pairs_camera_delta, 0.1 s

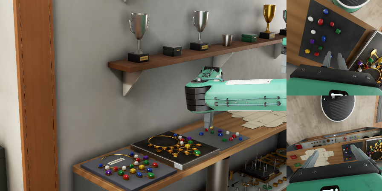R 580 -108 1738, -2 96 27, -71 18 -68, 110. L 269 120 1843, -2 96 27, -51 23 -83, 22. Camera 671, 2 -96 -27

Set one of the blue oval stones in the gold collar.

R: position x=+0 y=+0 z=+0 | L: position x=+37 y=+2 z=+16 rotation rx=+0.0 ry=-3.8 rz=-1.1
